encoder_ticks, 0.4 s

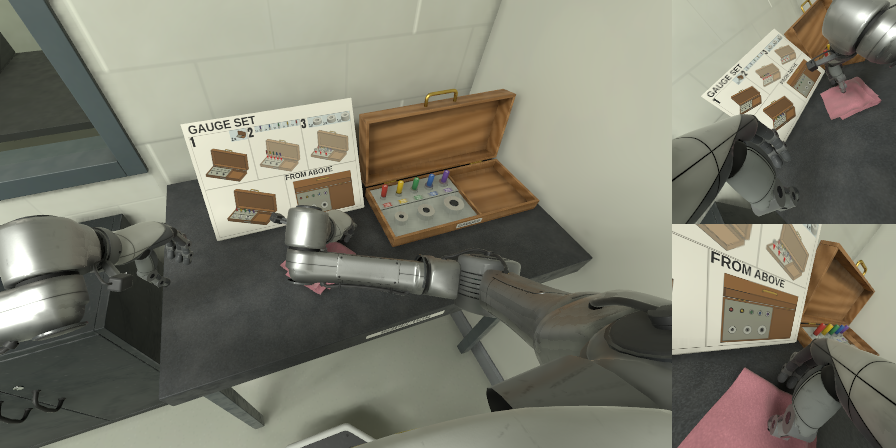R joints 32 26 -59 104 4 -111 113, 584 -158 24, 7 1 -100, 61 -79 3, 47, tips 13 19 134, 25 82 136, 7 82 135, -11 83 131. L joints 50 69 -73 135 35 -54 55, 526 179 152, 0 0 -100, -82 58 0, 36, tips 14 -24 134, 25 -77 135, 6 -77 136, -11 -77 131. Torso joints 836. Base. Head -18 50. Camera 129 -23 670, 61 -20 -77, -31 -95 0
2416,2346,1380,3235,2091,789,3339,47,13,19,134,25,82,136,7,82,135,-11,83,131,2613,2836,1222,3585,2452,1435,2676,36,14,-24,134,25,-77,135,6,-77,136,-11,-77,131,836,0,0,2048,1844,2618

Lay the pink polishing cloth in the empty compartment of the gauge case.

2410,2342,1369,3216,2086,810,3350,35,14,25,134,25,74,136,7,76,135,-11,77,132,2614,2834,1221,3580,2455,1437,2673,36,14,-24,134,25,-77,136,6,-77,136,-11,-77,131,836,0,0,2048,1844,2618
